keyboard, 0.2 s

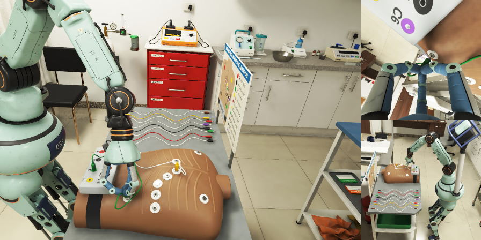R -121 509 457, 7 89 -45, 97 4 23, 0, tips 0 -7 133, 7 4 130, -6 7 134. Base. Camera 631, 3 50 86, 100 -6 0

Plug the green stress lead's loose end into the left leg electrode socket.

> a1 f1 w2 x1 index 0 -1 0 middle 1 -1 0
